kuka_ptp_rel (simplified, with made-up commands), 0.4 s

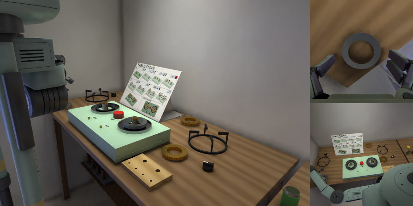R joints -89 92 87 61 90 93 85, 571 557 45, 0 0 -100, -84 -54 0, 120. Torso joints 619. Base. Camera -51 -640 445, 76 57 -31, 61 -79 3

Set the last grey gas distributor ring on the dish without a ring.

PTP_REL {A1 0.07, A2 -0.16, A3 0.12, A4 -0.18, A5 0.09, A6 -0.18, A7 0.12}
